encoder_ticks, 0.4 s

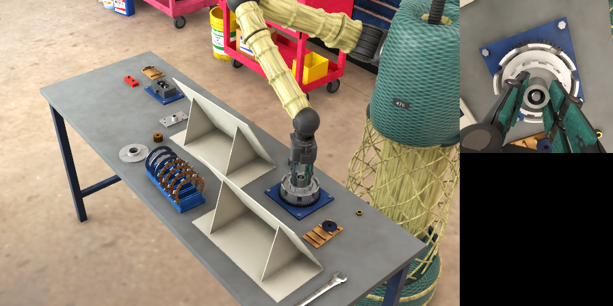R joints 125 39 42 126 -80 -56 32, 583 -158 93, 0 0 -100, -66 75 0, 31. Torso joints 675. Camera 1828 531 1301, -61 -49 -62, -62 78 -1
3468,2492,2523,3483,1134,1416,2407,31,675

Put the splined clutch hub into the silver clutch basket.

3450,2488,2518,3481,1114,1427,2417,44,676
